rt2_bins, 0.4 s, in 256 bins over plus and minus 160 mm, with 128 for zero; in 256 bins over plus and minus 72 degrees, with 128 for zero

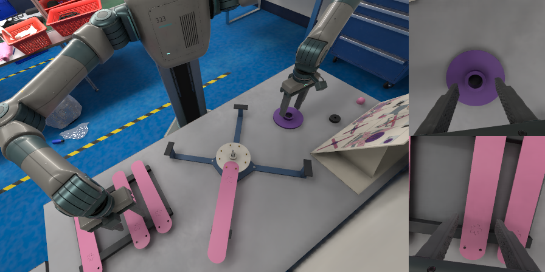R 646 -409 50, 0 0 -100, -17 99 0, 67. L 500 307 54, -1 0 -100, 7 -100 0, 66. Base. Camera 887 -167 680, -56 13 -82, 39 91 -12

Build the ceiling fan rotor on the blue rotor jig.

0 127 129 113 128 128 128 122 128 128 128 128 128 128 123 128 128 128
